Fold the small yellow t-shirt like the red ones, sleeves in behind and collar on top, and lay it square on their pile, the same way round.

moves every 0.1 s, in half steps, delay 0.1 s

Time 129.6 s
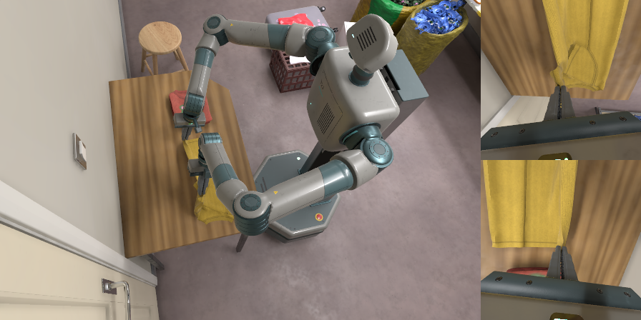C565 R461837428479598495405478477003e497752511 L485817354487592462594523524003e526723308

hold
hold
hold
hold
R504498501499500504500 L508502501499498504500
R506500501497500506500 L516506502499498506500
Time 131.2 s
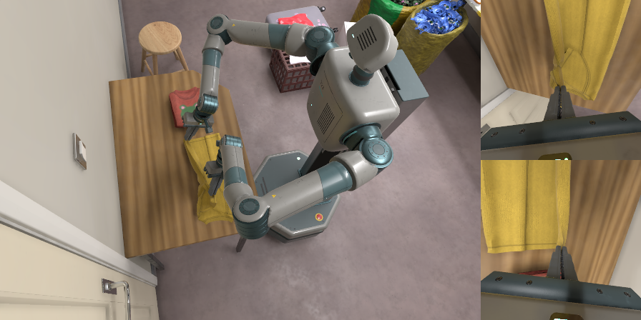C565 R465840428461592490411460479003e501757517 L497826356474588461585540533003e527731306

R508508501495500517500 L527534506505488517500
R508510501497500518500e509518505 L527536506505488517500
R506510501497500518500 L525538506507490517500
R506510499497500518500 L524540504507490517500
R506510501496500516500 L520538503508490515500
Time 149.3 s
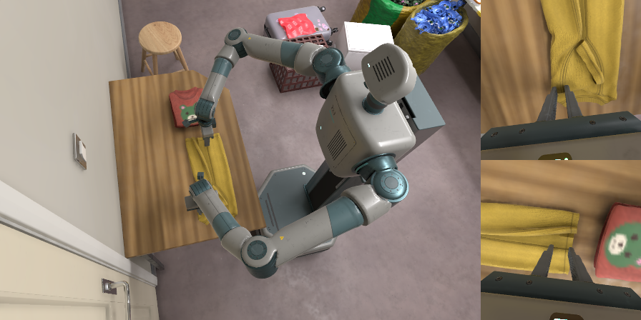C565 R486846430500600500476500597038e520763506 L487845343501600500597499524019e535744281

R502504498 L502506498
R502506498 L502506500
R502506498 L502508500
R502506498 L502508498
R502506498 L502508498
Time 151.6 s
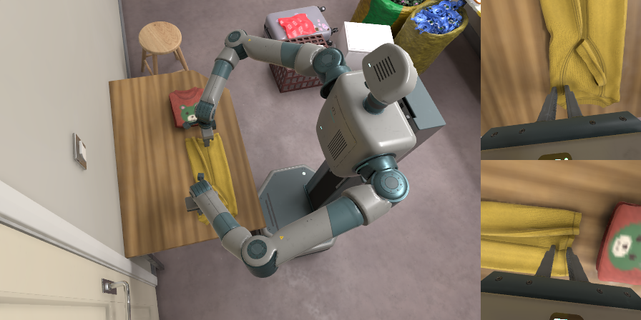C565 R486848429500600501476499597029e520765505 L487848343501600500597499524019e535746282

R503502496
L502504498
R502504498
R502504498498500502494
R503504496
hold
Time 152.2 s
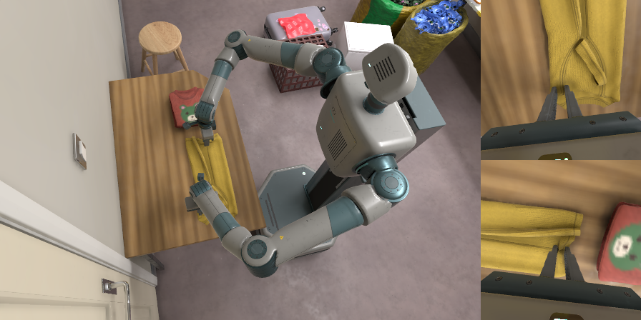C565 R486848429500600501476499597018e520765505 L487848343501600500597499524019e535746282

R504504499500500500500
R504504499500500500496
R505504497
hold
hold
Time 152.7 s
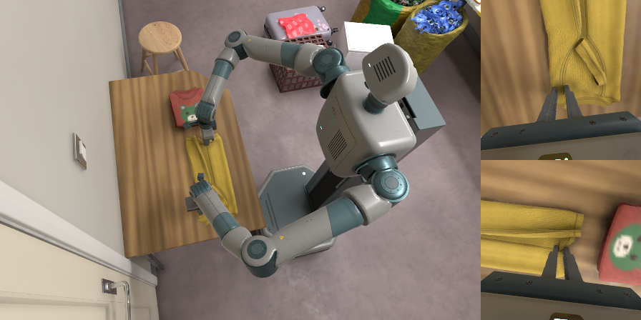C565 R486848429499600500476500597015e520765505 L487848343501600500597499524019e535746282

R503502496500500500495
hold
R503504496
hold
R502504498500500500496
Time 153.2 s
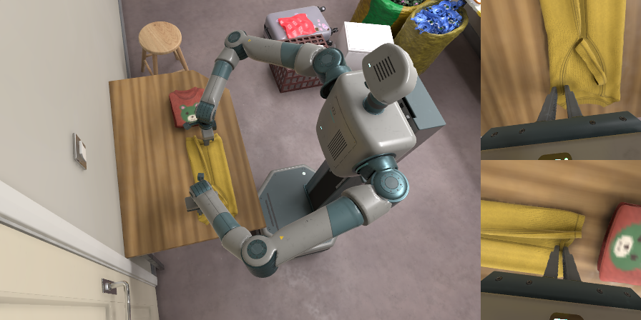C565 R486848428499600500476499597010e520765505 L487848343501600500597499524019e535746282

hold
R502502498 L502506498
hold
R504504499 L502504498
R503504496
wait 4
R504502499 L502506498
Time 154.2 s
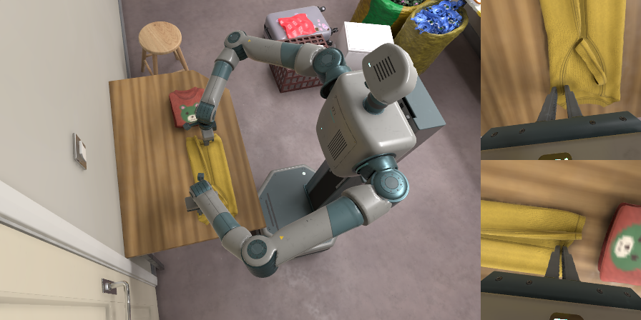C565 R486848428499600501476499597007e520765504 L487848343501600500597499524019e535746282

hold
L502504498
R502504498
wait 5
L502506498
R504502499
L502504498
hold
R502504498
hold
hold
hold
R502502498
L502506498
hold
L502504498
R502504498
hold
hold
hold
R504502499 L502506498
hold
L502504498
hold
R502504500
hold
hold
hold
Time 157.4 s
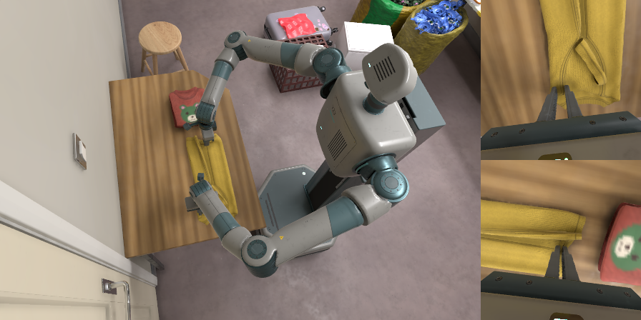C565 R486848428499600500476499597007e520765504 L487848343501600500597499524019e535746282

hold
hold
L502506498
R502502498
L502504498
R502504498
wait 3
L502506498
hold
R502502498 L502504498
hold
hold
R502504500
hold
hold
L502494498502500502500
L502482500504502503503
L504470503506502503500
L503460505508500503503
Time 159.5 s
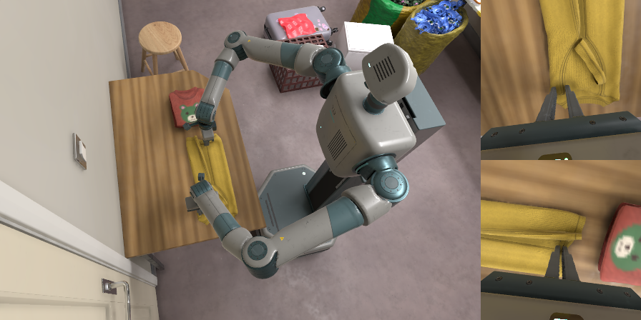C565 R486848428500600500476499597007e520765504 L487847343500600501597500523022e535746281

L505458507512500504500
L507460509514500504511
L511466518519500505500
L514470528523500506518
L520472543531500507500
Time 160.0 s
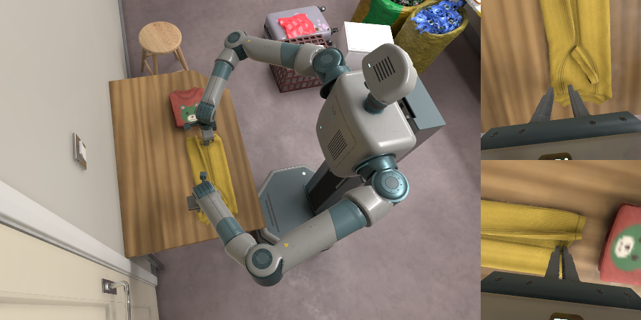C565 R486848428500600500476499597007e520765504 L488840345497599510597501523051e537743275

L524474554535500507520
L529476565541500508500
L529478573545500509514
L527484575545500511500
L523490572545502511510
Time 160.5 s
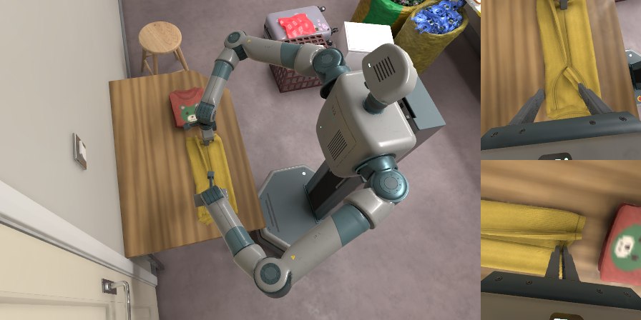C565 R486848428500600500476499597007e520765504 L493835357492593535597500523088e544747267

L518496569543502511500
L514502567541500508507
L512510565539500508500e529564494
L509514562539500510504e529564498
L508518554535500509500e528564502
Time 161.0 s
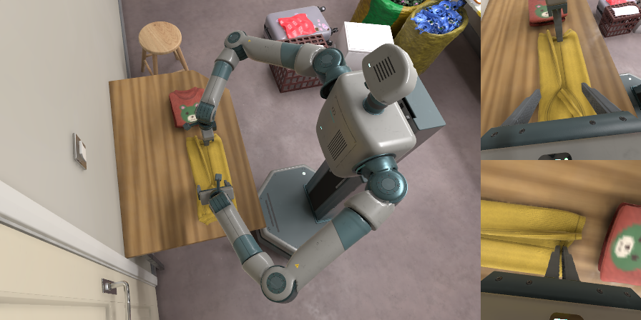C565 R486848428499600501476499597007e520765504 L495835371486579559597500523109e551758263

L505520547531498509500
L503520537525498506500
L500522528519498505500
L501522522516500504500
L500524516512500504500
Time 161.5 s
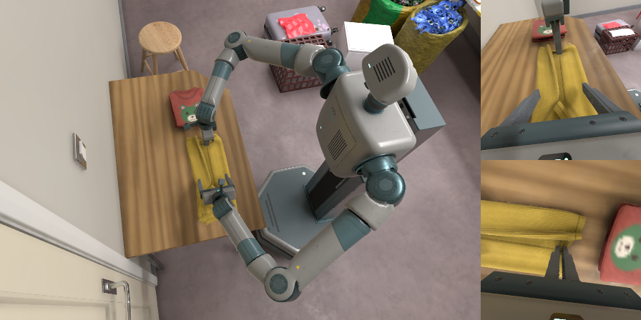C565 R486848428499600501476499597007e520765504 L496840379482566573597500523109e555770264

L500524512
L500524510506500501500
L501516506
hold
hold
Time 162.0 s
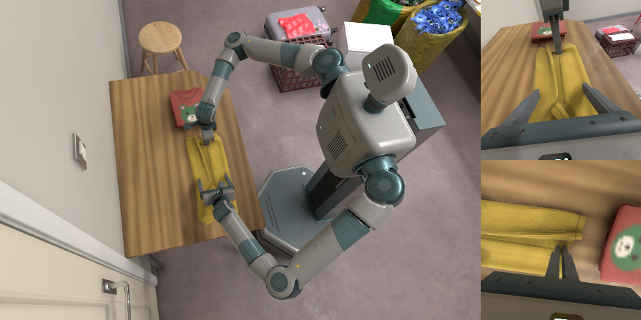C565 R486848428500600501476499597007e520765504 L496844382482562576597500523109e558776266

L502500500
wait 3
L502500498
L502502498
hold
L502502500
L502502500
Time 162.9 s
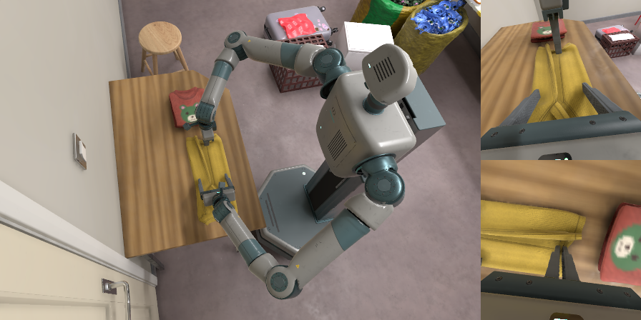C565 R486848428500600501476499597007e520765504 L496845382482562576597500523109e558777266

L502504500
L502504500
L502504500
hold
hold
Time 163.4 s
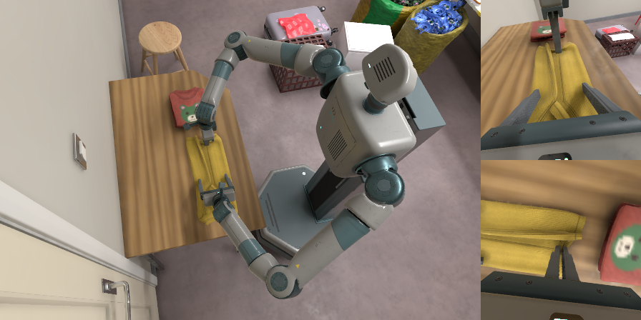C565 R486848428500600501476499597007e520765504 L496846382482562576597500523109e558777267

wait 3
R505492497496502499500
R505478495492502499500
R505464493490502497500
R503454490488500496500
R504448488488500496500
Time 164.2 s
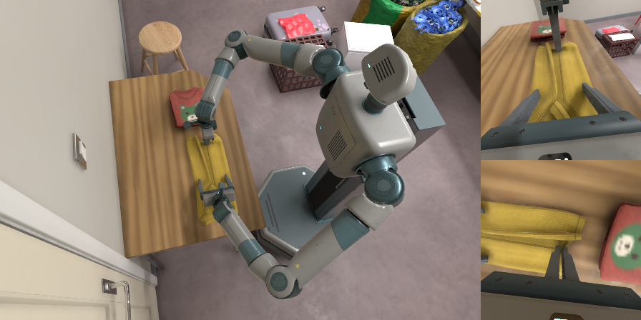C565 R487845427501600497477503597007e521764506 L496846382482562576597500523109e558777267

R504444484488500498500
R507440483488502498500
R507438479488502496500
R508436473486500496500
R509434469488500496500
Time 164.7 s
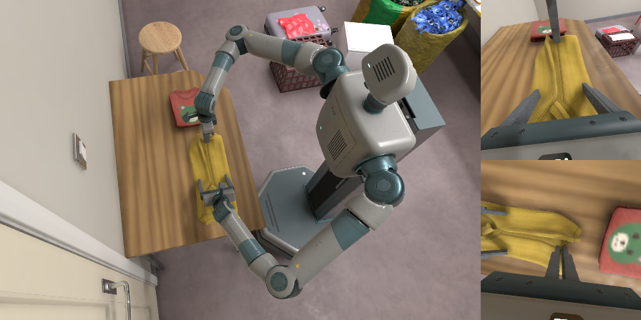C565 R487835424502599490477511597007e521760509 L496846382482562576597500523109e558777267

R510432463488500496500
R511430457490500498500
R513434451490500498500
R514436448
R515440444
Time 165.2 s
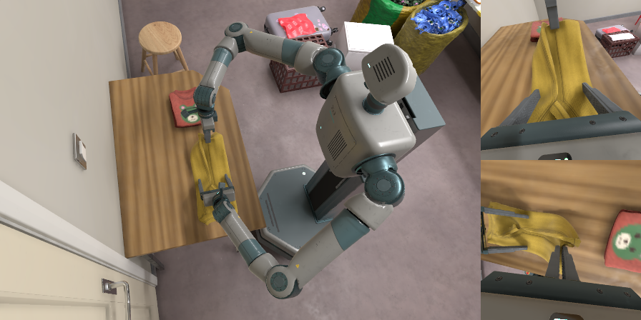C565 R489822417504598482478518596007e519757508 L496846382482562576597500523109e558777267

R517444440502500498500e459482451
R518448438504500499500
R516452434508500501500
R516460434508500501500
R518468434510500502500
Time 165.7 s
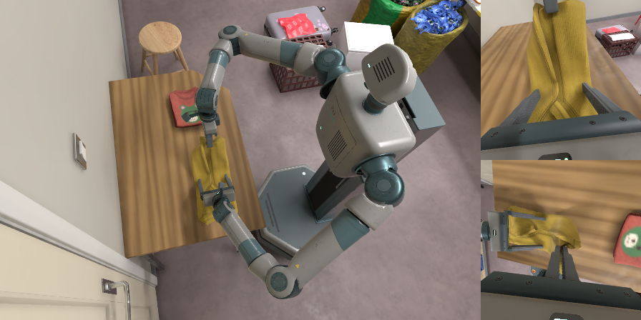C565 R492811405504598482478518596007e512754499 L496846382482562576597500523109e558777267

R518474436510500502500
R518480436510500503500
R515484440512500504500
R515488444512500504500
R512490447512500504500
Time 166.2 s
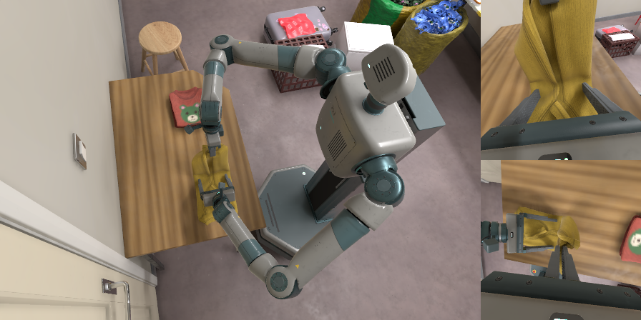C565 R495807393503599489477511597007e504752483 L496846382482562576597500523109e558777267

R513492451512500504500
R513494455512500504500
R512496461512500504500
R508498473
hold
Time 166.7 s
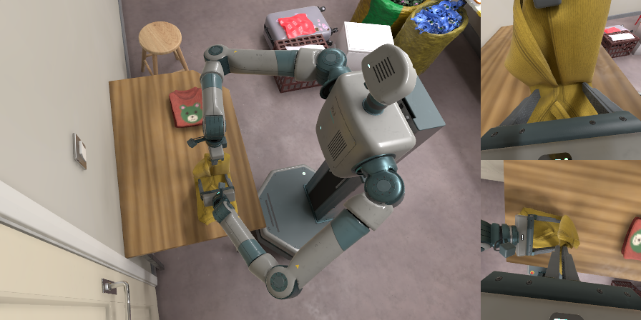C565 R497805383500600498477502597007e499751468 L496846382482562576597500523109e558777267

hold
hold
hold
hold
hold
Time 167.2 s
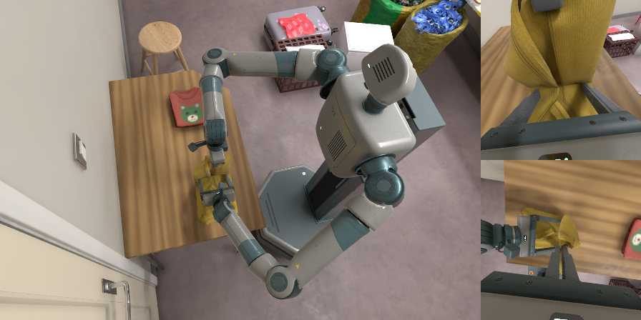C565 R498805381500600499477500597006e498751465 L496846382482562576597500523109e558777267

hold
R502498502
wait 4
R502498498 L502494498
L503488494
R503496496502500498500 L504482488
R503496496 L504478484
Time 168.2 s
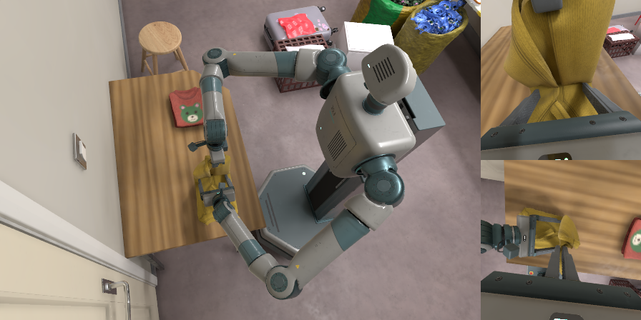C565 R498805381500600499477501597006e498751465 L496845381482562576597500523109e558777266

R505496495 L505474481
R505498495502498500500 L508472477
R505498493504498501500e494488483 L509470469
R503498490506498503500e491478478 L510468463
R504498486506500503500e490472474 L513464451
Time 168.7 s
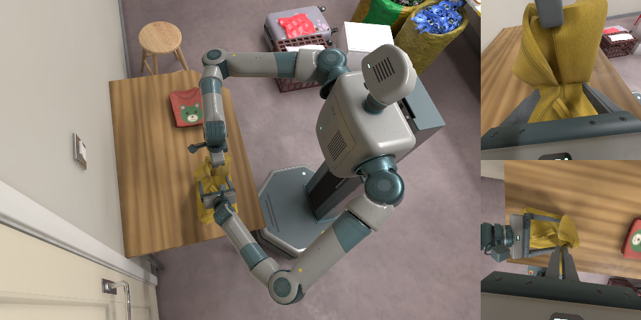C565 R498805380501600501477499597006e498750463 L497841377482562576597500523109e560774262

R506500485508500503500e490474472 L515462442
R506502485510500502500e491480466 L519458430
R507502483510500502500e492484458 L522456422
R507504481512500502500e492486456 L523454413
R507504481512500504500e491476450 L524454407
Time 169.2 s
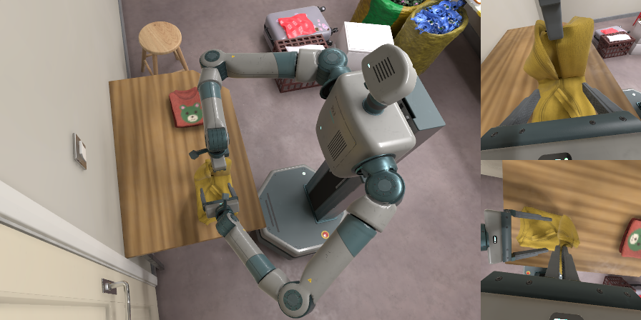C565 R499806377499600507476493597006e496745457 L499834365481562576597500523109e567769253

R507504479512500504500e492472448 L527454405
R507506479512500504500e493474452 L527454403
R508506477510500503500e495478451 L530452397
R508510475510500503500e496476447 L533452392498500500500
R508512473510500503500e497468443 L537450386496500499500
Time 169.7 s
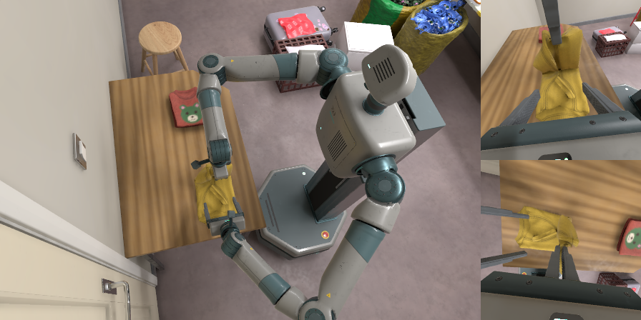C565 R500807373497599515476485596006e494740448 L504825346481562576597500523109e580762241

R508512471510500503500 L540448383494500499500
R508514471510500502500 L543448379494500497500
R508516471510500502500 L545450377492502497500
R508518471510500503500 L545452379492502497500
R508520471512500504500 L544456381492502499500
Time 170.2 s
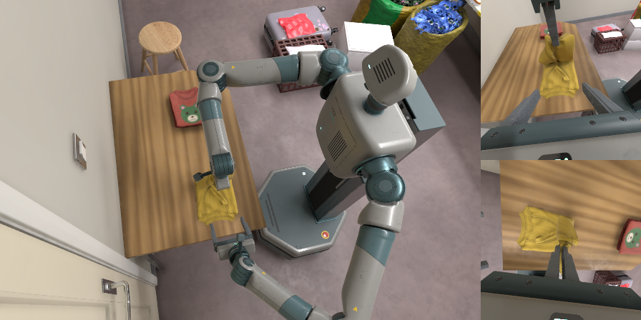C565 R501810366496598521477478595006e494737436 L512815321482565574597500524109e596753230

R510520471512500504500e509490430 L546458386492500499500
R510520471514500504500e511480427 L545462388492500499500e568456476
R508522471516500504500e514482423 L548462386492500497500e566454480
R508524473517500505500 L550462384492500497500
R508526473517500505500 L550462384490500497500
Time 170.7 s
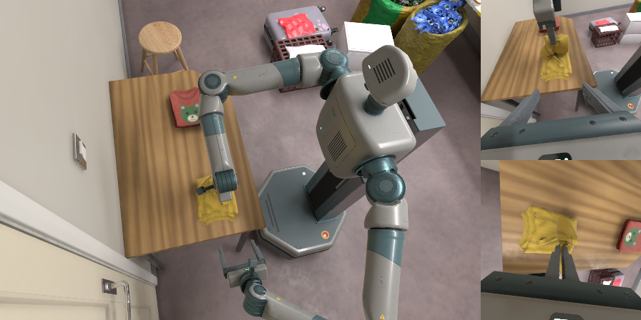C565 R503815360493595530477469592006e496735423 L521807298482569570597501524109e612743224

R508528473519500505500e526532423 L552464384490502497500
R508530473519500507500e530540422 L551466390490502497500
R508532475519500507500e532538420 L548468398490500498500
R508532475519500507500 L542472411490500498500
R507532479519500505500 L538478425492500499500
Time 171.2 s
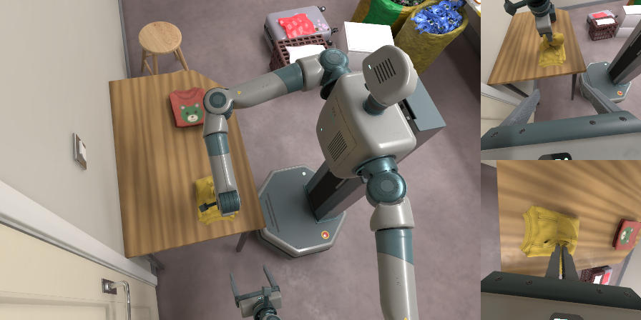C565 R504821354490590543479456587006e501740408 L531800275484573566597500523109e625736222

R507530481519500505500 L529484444494500497500
R506530485517498505500 L520488463
R506530487517498505500 L511492479496500499500
R506528489516500504500 L505494493
R503528490514500504500
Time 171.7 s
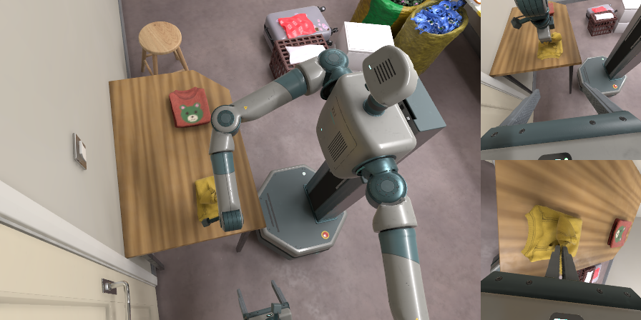C565 R505827350488583554480444581006e508745395 L536798263485576563597500524109e631733222

R503526490514500504500
R505526493514498504500
R505526495514498504500
R503524494512500504500
R503524494510500503500
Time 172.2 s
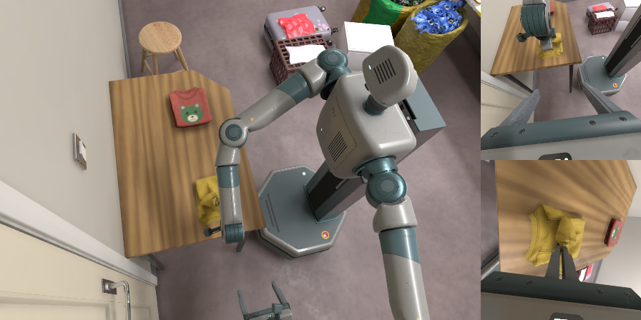C565 R506833348486577563481436574006e515750386 L536797263484576563597501524109e631733222

R503524496510500503500
R502522498510500503500
R502522500510500503500
R502520500510500503500e539534471
hold
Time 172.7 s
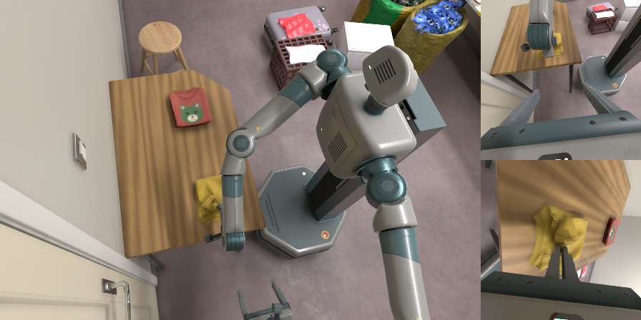C565 R506838347485572568483430570006e521755379 L536797263484576563597501524109e631733222

hold
R502500502
hold
hold
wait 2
R501498504
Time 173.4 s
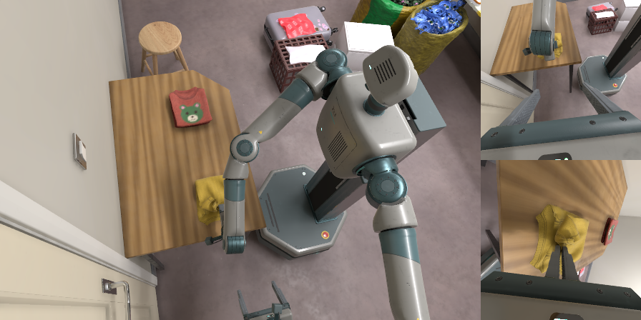C565 R506840347484570570484428568006e524758377 L536797263484576563597501524109e631733222

R503498507 L501496504
hold
hold
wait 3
R502496500498498500514
R502492498498498500524
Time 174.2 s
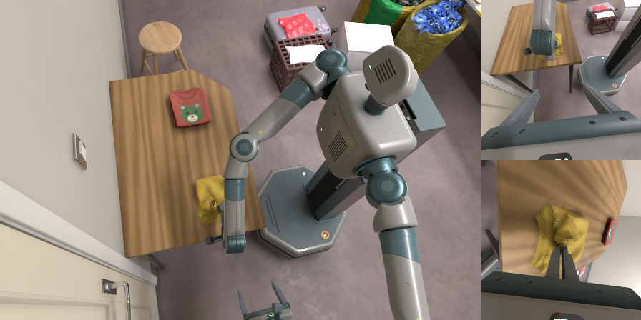C565 R506840347484570570484428568006e524758378 L536797263484576563597501524109e631733222

R503486496494498499500
R503482492492500499500
R504474488486500498500
R505468483482500497500
R507462483481500495500
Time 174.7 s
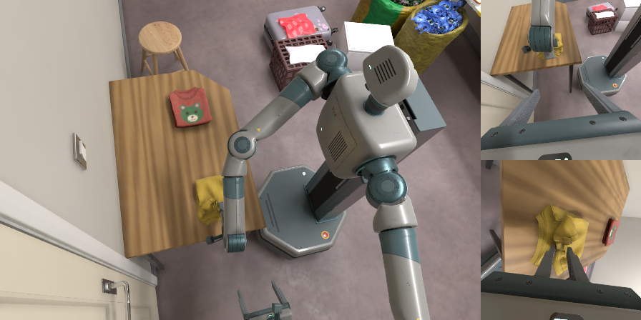C565 R506838346484572567483431570030e521756379 L536797263484576563597501524109e631733222

R506460487481500495503
R505458491479500495500e465458531
R503460496477502494500e460446534
R502460498475502494500
R502462502475502494500
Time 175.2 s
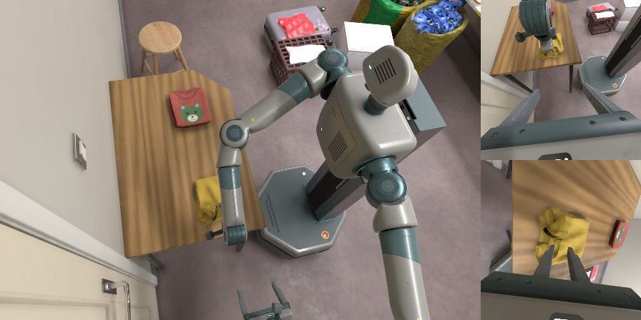C565 R507831342486582556480442579033e514748386 L536797263484576563597501524109e631733222

R501464508473500492500
R498466516473500492504 L499498504
R494466527471500492500 L495502517
R491466535469500491500 L489506535498500500497
R489466547469500491500 L484510550496500497500
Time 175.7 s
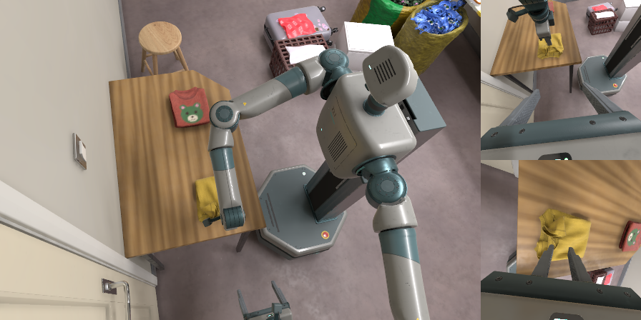C565 R507824344490591540478459589037e505740399 L536797263484576563597501524109e631733222

R486468552467502491500 L479512561494500497495
R485472558467502491500 L475514569494500499500
R484476562465500491503 L472514579494500499497
R484482562465500491500 L471518587494500499500
R485488560465500491503 L468518590492500499497e438518507
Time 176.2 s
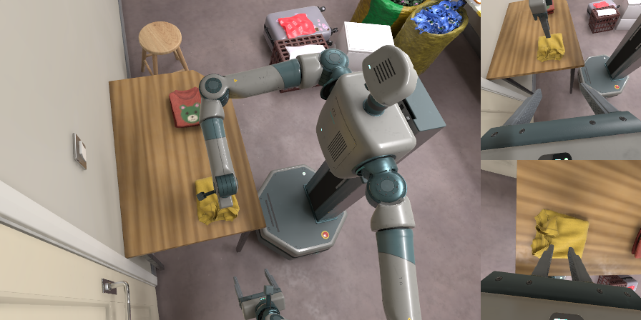C565 R503818354495598518477481595038e496737425 L531800275486578560597500523100e625736222

R485494558467500491500 L467520596492500499500e430518510
R485496558467500493500 L465520600492500499496e421516512
R485500560467500493500 L464522602492500499500
R487502561465500491500 L464522604492500499497
R484504562465500491500 L464522606492500499500
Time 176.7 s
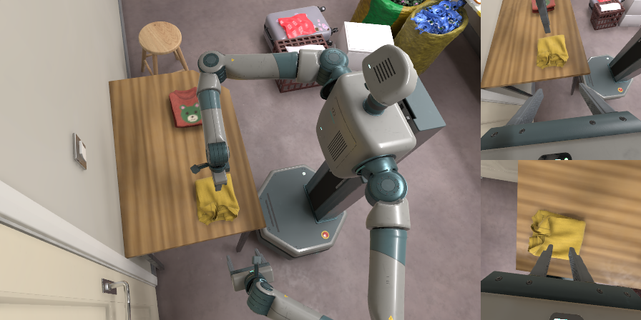C565 R500817365501600494476506597041e495741454 L524805293487582556597500523093e612739224

R484506562467500491503 L464522604492500499497
R484508562467500493500 L464522602492500499500
R484510562467500493500 L465520598492500499497
R484512562469500493500 L466520592492500499500
R484514562469500493500 L468518588
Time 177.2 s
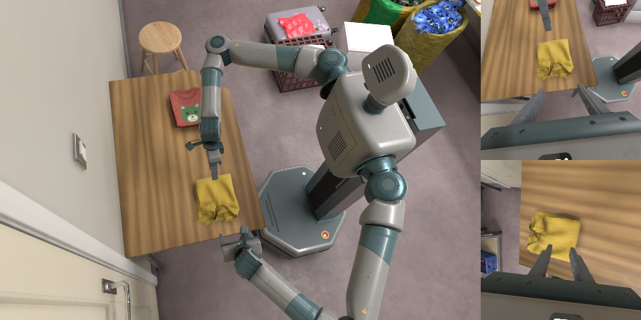C565 R497818377507596472477529593044e501747481 L517810314488585551597500523084e593744229

R484516562471500494500 L472516581494500499500
R487518561471502494500 L475514573494500499496e425512541
R485520558471502494500 L478512565e433508538
R488522555473500494500 L482510554496500499500
R490516539481500495500 L488508537
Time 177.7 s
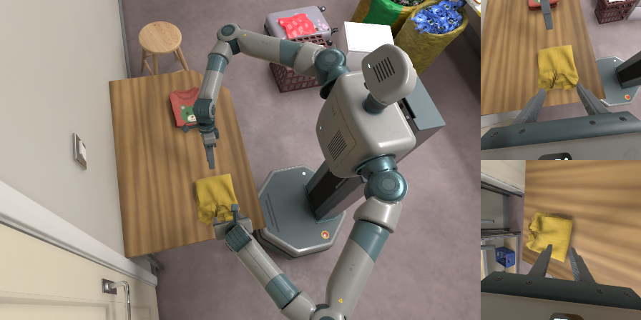C565 R493822389511587453479549585044e513752501 L510813329489587548597499523080e578747237

hold
R501502508
L502500500
R502498500
hold
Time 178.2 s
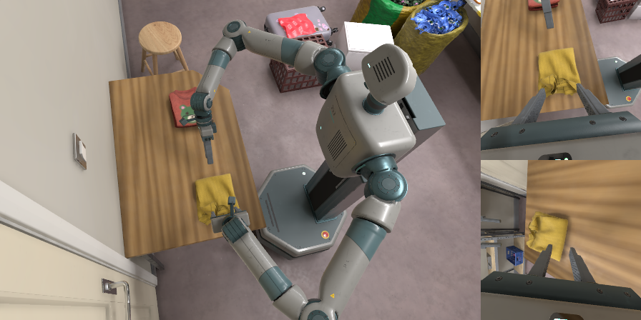C565 R492824394513583445481556580044e518754508 L509814334489588547597499523080e573748240

hold
hold
R500498498
L502498498
hold
R502498498
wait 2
R503498494500504500503 L504506513500500500490
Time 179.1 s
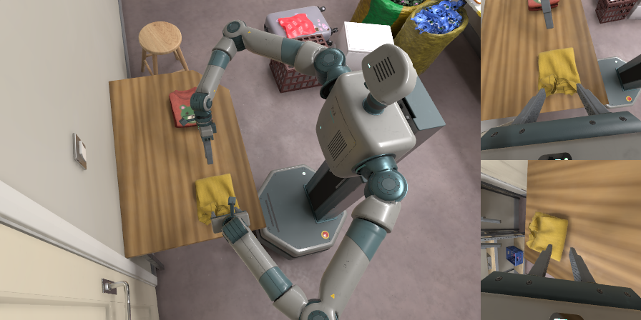C565 R492824394513583445481556580044e518754507 L509814334489588547597499523080e574748240

R504498488500506500507 L508514526502500502478
R507498481502510500500 L510520540504500503500
R508498477502512500504e488496486 L511524544504500503489
R508498473504514501500 L511526548506500501500
R506498473504516501505 L511528548506500501489
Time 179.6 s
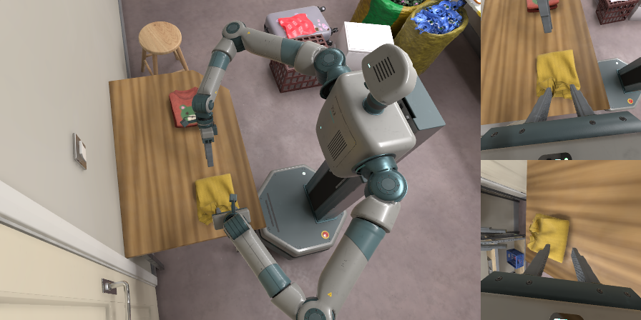C565 R492824391511583445484556581055e517754506 L510817339489587548597500523047e572751241

R506498471504518501500 L511532548506500501500
R509498467502518500505 L509534548506500503492
R509498465502520502500 L509536546
R510498463502520502506 L508538544504500503496
R510498461502522502500 L506538539504500503500
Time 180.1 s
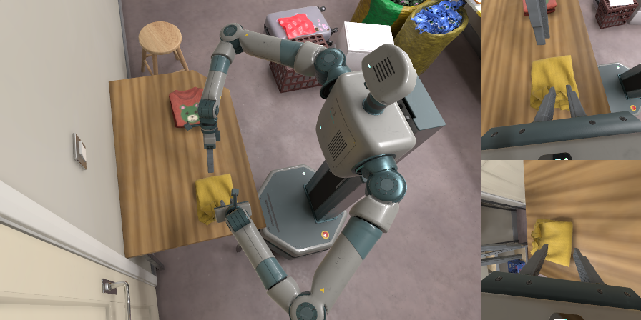C565 R493824385504584446494554584065e514755502 L511824348488585551597500523028e569757245

R510498461500522500506 L504540537506500501497
R510498459500524500500 L501542533
R510496459500524500506 L501544531504500501500e491530521
R511496457500524502500 L500544524e493526517
R508496459500524502506 L502540516502500502500e498524514
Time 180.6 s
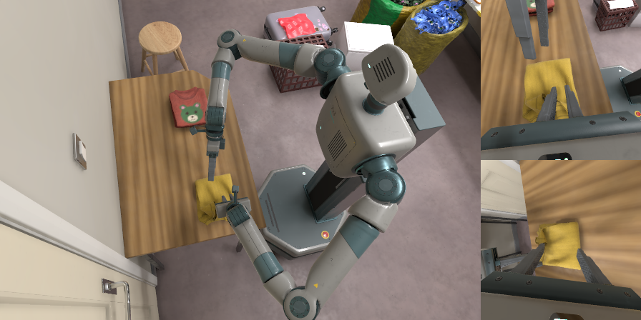C565 R495824377496585447507553584083e512758497 L511833355488583554597500523021e567764250

R509498457500524502500 L503534505e505520507
R510498459500524502505 L504528488e512514498
R510498459498524502500 L508524475e518506489
R510498461498522502505 L509520467
R510498463498522502500 L511516467
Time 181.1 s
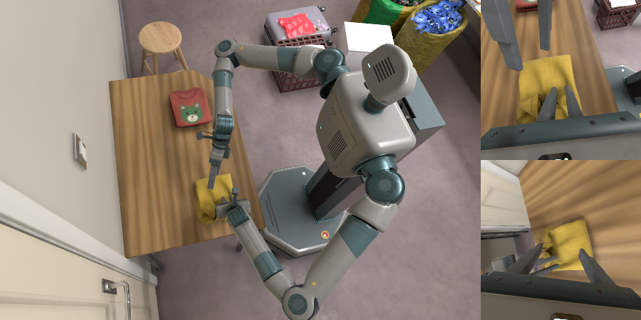C565 R497824368485584448522554581099e510765487 L512840355487583554597500523021e569768250

R510498463498520502504e492524458 L509514469
R507498467498520502500 L508512471
R507496469496518501504 L506510473500500500497
R506498471496516501500 L506508475500500500508
R508498473498514502500 L506506475
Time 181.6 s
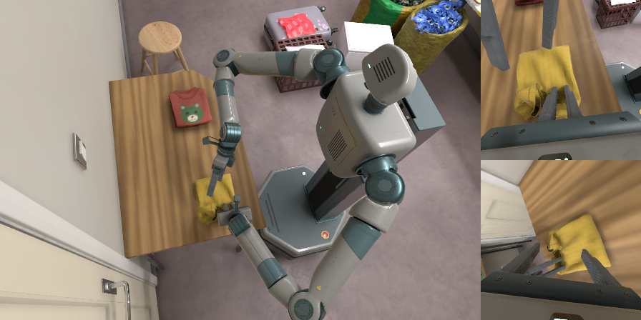C565 R498824361478583449532555577107e509770480 L513843349487583554597500523018e574767247

R508498477498514502500 L506504477
R507498481498512502500 L505504479
R504498486
R503498494500504500503
L502500498
